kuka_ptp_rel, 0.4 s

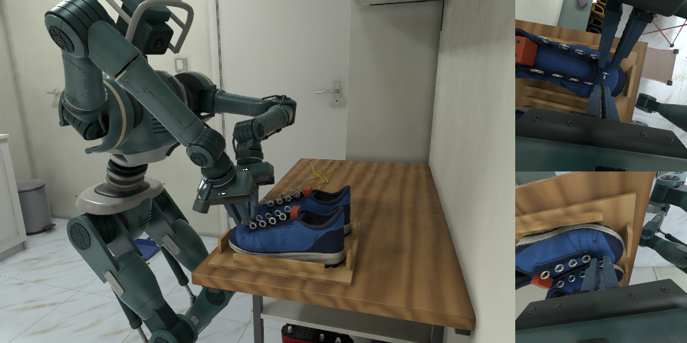R joints -42 146 12 116 -12 23 79, 422 -189 96, 10 47 -88, -98 -11 -17, 9. L joints 82 9 -92 99 -111 61 7, 419 -133 84, 20 -44 -87, -98 -10 -17, 4. Torso joints 308. Base. Camera 795 -931 435, -39 88 -27, 92 40 -3

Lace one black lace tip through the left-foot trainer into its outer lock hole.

R: PTP_REL {A1 -2.87, A2 -0.99, A3 1.85, A4 -0.75, A5 -4.03, A6 -1.07, A7 2.98}
R: GRIP(9.7)
L: PTP_REL {A1 -0.12, A2 -2.34, A3 -0.03, A4 -2.39, A5 -0.03, A6 -0.05, A7 -0.03}
L: GRIP(0.4)
